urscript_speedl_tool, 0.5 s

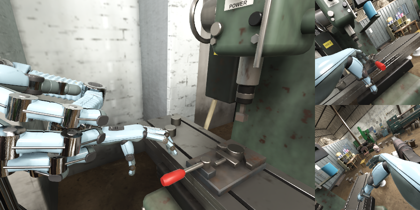R -98 62 185, 80 29 53, 54 5 -84, 108, tips 16 23 126, 25 155 127, 7 155 127, -11 156 122, -28 156 103. L -23 301 379, 33 94 -4, -91 31 -26, 108, tips 17 -29 128, 27 -160 125, 7 -153 128, -11 -154 123, -29 -158 102. Camera 397, 0 33 94, 100 1 0

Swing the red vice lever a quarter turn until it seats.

speedl(in_tool([0.001, -0.004, 0.005, 0.02, 0.00, 0.00]), a=5) # right
rq_move(0) # right
set_thumb([0.000, 0.000, 0.000]) # right
set_index([0.000, 0.000, 0.000]) # right
set_middle([0.000, 0.000, 0.000]) # right
set_ring([0.000, 0.000, 0.000]) # right
set_little([0.000, 0.000, 0.000]) # right
speedl(in_tool([-0.064, 0.028, -0.155, -0.04, 0.10, 0.33]), a=5) # left
rq_move(0) # left
set_thumb([0.000, 0.004, 0.000]) # left
set_index([-0.003, 0.016, 0.007]) # left
set_middle([0.000, 0.000, 0.000]) # left
set_ring([0.000, 0.000, 0.000]) # left
set_little([0.000, 0.000, 0.000]) # left
